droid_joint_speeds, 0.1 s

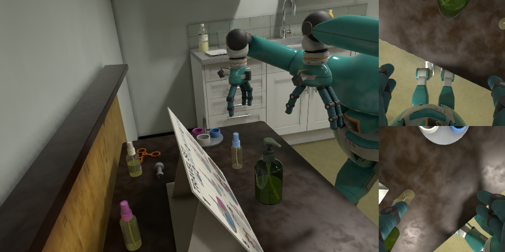R joints -38 114 92 120 -66 98 29, 382 -324 178, 0 0 -100, -94 -35 0, 97, tips 0 -57 146, 12 57 147, -12 57 147. L joints 142 40 -69 106 -64 96 10, 370 -40 217, 0 0 -100, 0 -100 0, 126, tips 0 75 145, 12 -74 147, -12 -74 147. Torso joints 315. Base. Camera 1008 403 527, -45 -80 -39, -84 53 -11

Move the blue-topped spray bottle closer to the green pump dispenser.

[-1.11, 0.34, 1.11, -0.20, -0.16, 0.00, -1.55, 0.29, 0.000, -0.033, 0.000, 0.000, -0.017, 0.000, 0.000, -0.017, 0.000, 0.00, 0.00, 0.00, -0.01, 0.00, 0.00, 0.00, 0.00, 0.000, 0.000, 0.000, 0.000, 0.000, 0.000, 0.000, 0.000, 0.000, -0.001, 0.000, 0.000, 0.00]
